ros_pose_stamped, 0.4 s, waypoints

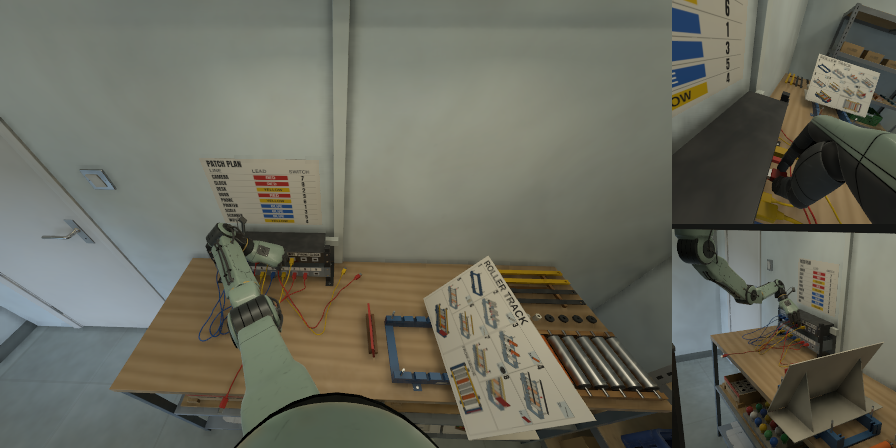R 716 230 170, 32 -6 -95, -16 -99 1, 1, tips 19 42 148, 22 69 150, 8 55 76, -14 52 67. Base. Head 0 41. Camera 113 1 902, 75 0 -66, 0 -100 0
pose: {position: {x: 0.7164, y: 0.2302, z: 0.1701}, orientation: {x: 0.983, y: -0.078, z: 0.164, w: 0.016}}
gripper: {position: 0.0013}
thumb: {thumb_x: 0.0191, thumb_y: 0.0416, thumb_z: 0.1483}
index: {index_x: 0.0215, index_y: 0.0694, index_z: 0.1499}
middle: {middle_x: 0.0083, middle_y: 0.0545, middle_z: 0.0755}
ring: {ring_x: -0.0137, ring_y: 0.0523, ring_z: 0.0674}
base: {forward: 0.0000, left: 0.0000, turn_left: 0.000}
head: {pan: 0.004, tilt: 0.722}

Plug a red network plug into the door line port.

pose: {position: {x: 0.7237, y: 0.2300, z: 0.1692}, orientation: {x: 0.983, y: -0.081, z: 0.164, w: 0.017}}
gripper: {position: 0.0000}
thumb: {thumb_x: 0.0272, thumb_y: 0.0814, thumb_z: 0.1293}
index: {index_x: 0.0305, index_y: 0.0294, index_z: 0.1269}
middle: {middle_x: 0.0083, middle_y: 0.0545, middle_z: 0.0756}
ring: {ring_x: -0.0136, ring_y: 0.0523, ring_z: 0.0675}
base: {forward: 0.0001, left: 0.0000, turn_left: 0.000}
